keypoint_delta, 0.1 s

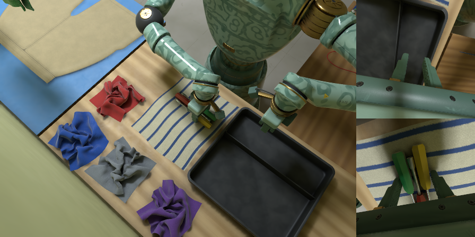R 97 914 433, 2 100 0, -67 1 -74, 59. L 289 783 333, 1 100 0, 65 -1 76, 30. Base. Camera 933, 1 91 41, 100 -1 0

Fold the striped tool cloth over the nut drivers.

R500500500500500500500499500 L500500500 B500500500
